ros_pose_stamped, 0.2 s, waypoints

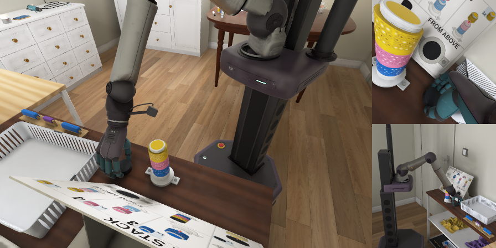R 585 -71 16, 0 0 -100, 82 57 0, 46, tips 15 14 125, 21 75 126, 4 75 125, -12 74 122, -27 72 109. Base. Camera 671 338 525, -48 -57 -67, -76 65 -1
pose: {position: {x: 0.5853, y: -0.0708, z: 0.0159}, orientation: {x: -0.465, y: -0.885, z: 0.000, w: 0.001}}
gripper: {position: 0.0461}
thumb: {thumb_x: 0.0149, thumb_y: 0.0139, thumb_z: 0.1246}
index: {index_x: 0.0206, index_y: 0.0749, index_z: 0.1257}
middle: {middle_x: 0.0038, middle_y: 0.0752, middle_z: 0.1252}
ring: {ring_x: -0.0121, ring_y: 0.0742, ring_z: 0.1220}
little: {little_x: -0.0274, little_y: 0.0720, little_z: 0.1092}
base: {forward: 0.0000, left: 0.0000, turn_left: 0.000}

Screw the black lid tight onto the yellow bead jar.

pose: {position: {x: 0.5852, y: -0.0707, z: 0.0156}, orientation: {x: -0.465, y: -0.885, z: 0.000, w: 0.001}}
gripper: {position: 0.0296}
thumb: {thumb_x: 0.0159, thumb_y: 0.0289, thumb_z: 0.1226}
index: {index_x: 0.0206, index_y: 0.0689, index_z: 0.1247}
middle: {middle_x: 0.0038, middle_y: 0.0732, middle_z: 0.1242}
ring: {ring_x: -0.0121, ring_y: 0.0709, ring_z: 0.1220}
little: {little_x: -0.0273, little_y: 0.0725, little_z: 0.1092}
base: {forward: -0.0001, left: 0.0000, turn_left: 0.000}
